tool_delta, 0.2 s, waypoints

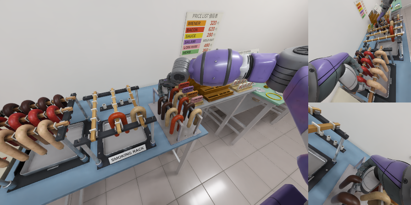R 52 356 465, 1 100 -3, -38 3 92, 19, tips 15 29 124, 24 63 125, 6 63 125, -10 40 66. L -529 195 154, 0 100 0, -39 0 -92, 30, tips 15 -24 125, 24 -69 125, 6 -69 125, -10 -40 66. Base. Camera 1313, 0 64 76, 100 0 0

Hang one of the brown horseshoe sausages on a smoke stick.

R500500499500500500485t501513497i500497499m500495498r500500497 L500500500500500501500t500500500i500501500m500500500r500500500 B500500500
